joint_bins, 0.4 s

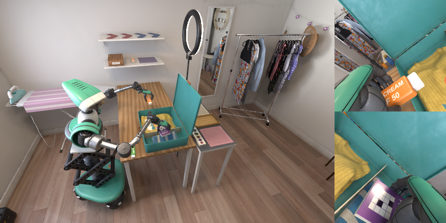R joints 85 32 -60 85 51 -75 35, 670 -110 931, 4 2 -100, 98 18 4, 82, tips 15 -5 125, 21 92 126, 4 92 125, -12 92 121, -28 90 109. L joints 84 61 -51 100 60 -76 33, 622 301 1016, 15 0 -99, -99 0 -15, 39, tips 15 -17 124, 22 -71 125, 4 -72 125, -12 -72 122, -27 -88 110. Torso joints 178. Base. Camera 394 -1147 1895, 23 78 -58, 96 -27 2

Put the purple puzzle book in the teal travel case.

133 95 122 66 103 144 141 177 128 128 128 128 128 128 128 128 128 128 128 128 128 128 128 128 128 128 128 128 128 128 66 128 128 128 128 128 128 128 128 128 128 128 128 128 128 128 128 128 128 128
